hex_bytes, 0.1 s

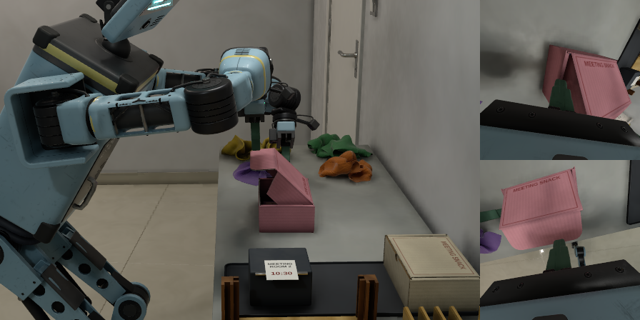R 37 456 1573, 4 100 2, -2 2 -100, 0. L 124 568 1724, 0 85 -52, -2 -52 -85, 0. Base. Camera 662, 0 30 95, 100 0 0

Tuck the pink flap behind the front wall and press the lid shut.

8007F17FC7F28047FBFFF800800800800800800FF5800800800
